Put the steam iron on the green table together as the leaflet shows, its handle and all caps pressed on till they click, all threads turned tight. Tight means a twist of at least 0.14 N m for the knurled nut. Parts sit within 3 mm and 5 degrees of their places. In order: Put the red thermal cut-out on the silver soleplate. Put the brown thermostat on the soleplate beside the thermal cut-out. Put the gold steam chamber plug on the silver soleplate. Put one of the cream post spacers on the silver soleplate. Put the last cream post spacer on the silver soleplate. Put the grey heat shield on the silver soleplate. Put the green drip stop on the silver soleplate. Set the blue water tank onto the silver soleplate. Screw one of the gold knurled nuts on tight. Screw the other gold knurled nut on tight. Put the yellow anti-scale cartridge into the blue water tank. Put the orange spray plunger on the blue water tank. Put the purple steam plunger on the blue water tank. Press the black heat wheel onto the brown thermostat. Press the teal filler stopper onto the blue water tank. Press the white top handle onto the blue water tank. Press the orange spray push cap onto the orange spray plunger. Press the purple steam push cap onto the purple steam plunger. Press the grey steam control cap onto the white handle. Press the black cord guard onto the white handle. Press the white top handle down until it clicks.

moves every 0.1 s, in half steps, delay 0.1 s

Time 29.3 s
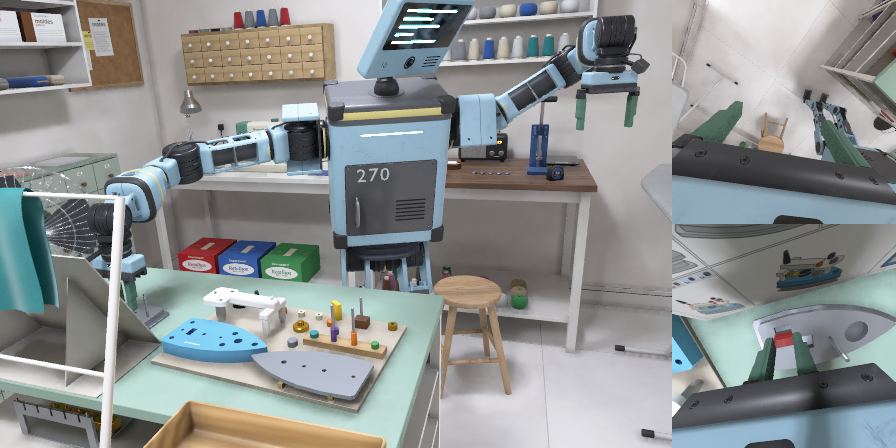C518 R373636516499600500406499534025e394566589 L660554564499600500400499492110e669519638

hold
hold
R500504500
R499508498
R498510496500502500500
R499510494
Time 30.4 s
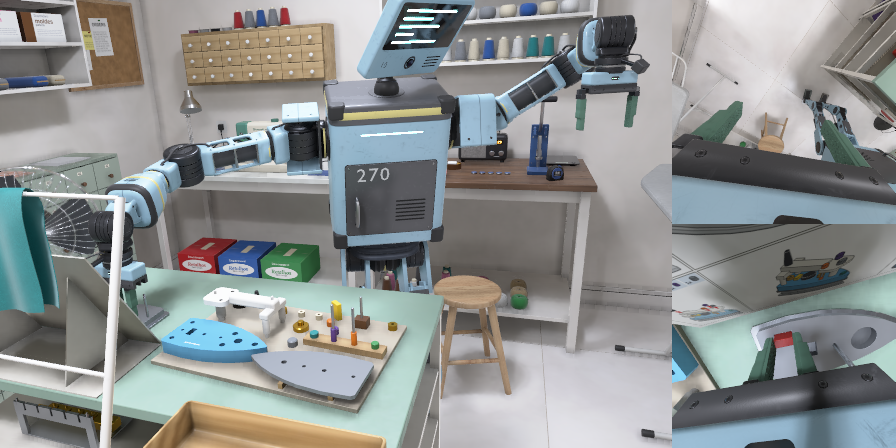C518 R373641515499600499406499535025e395567588 L660554564499600500400499492110e669519638

R500510500
R500510500
R500508500
hold
hold
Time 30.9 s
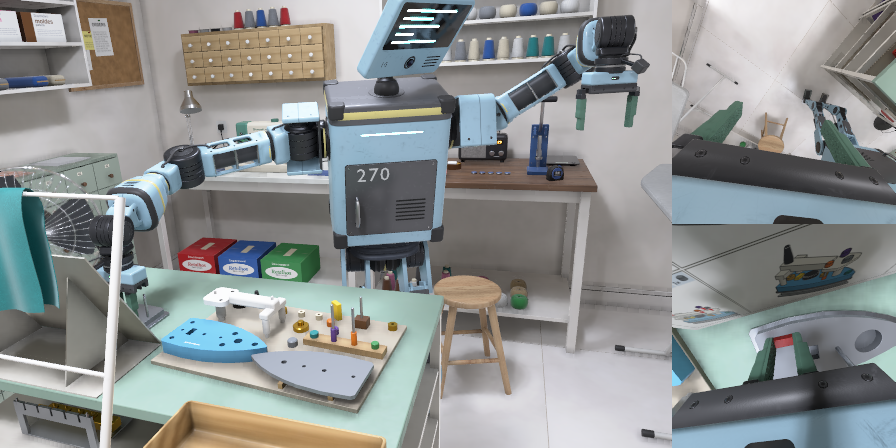C518 R373643515499600499406499535025e395568587 L660554564499600500400499492110e669519638

R500500500
hold
hold
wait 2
R500502500500500500510
R500502500500500500507
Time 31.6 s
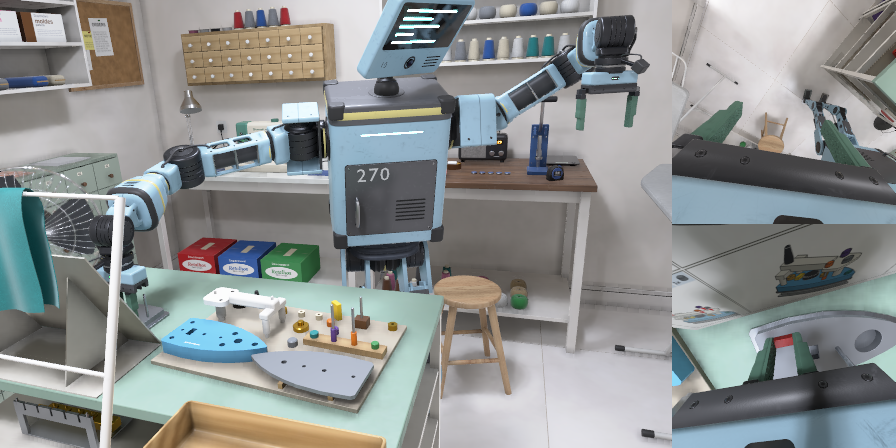C518 R373643516499600499406499535031e395568587 L660554564499600500400499492110e669519638

hold
hold
R500486500
R500466500
R512442501
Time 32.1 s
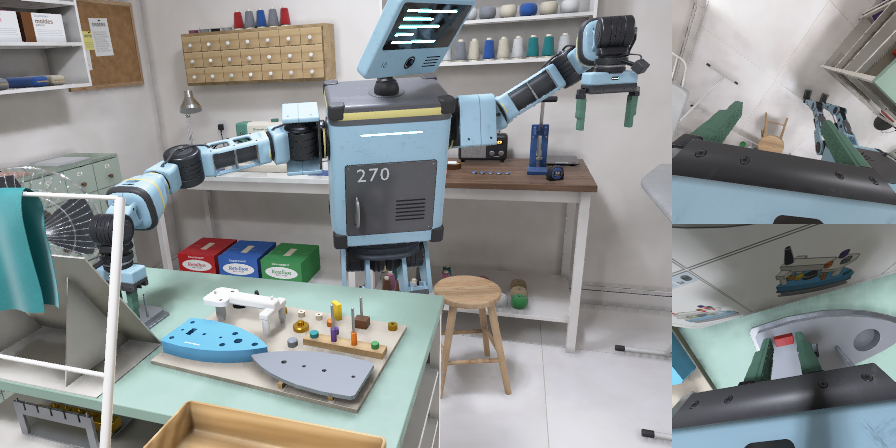C518 R373640515499600499406499535032e395567588 L660554564499600500400499492110e669519638

R533422500500502500500
R562420495
R593440491
R614464488502502499500
R620482488
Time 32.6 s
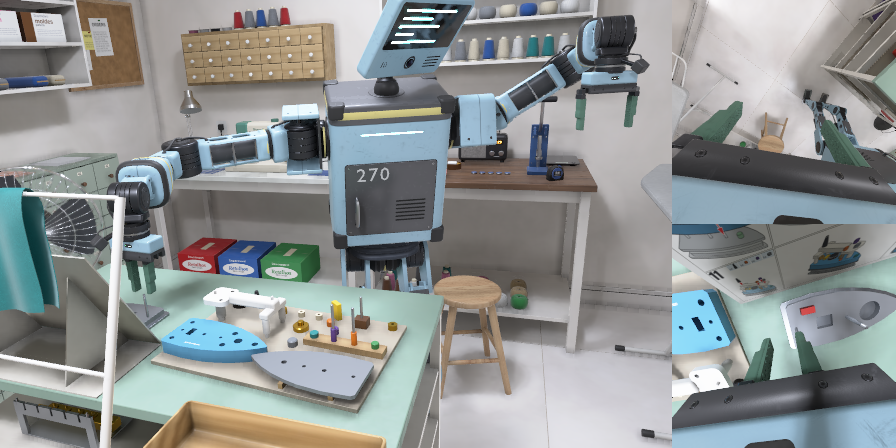C518 R392623514499600499407499537032e393563592 L660554564499600500400499492110e669519638

R623492489501502497507e509496478
R624500490e513496472
R623500489
R625500488
R625500488
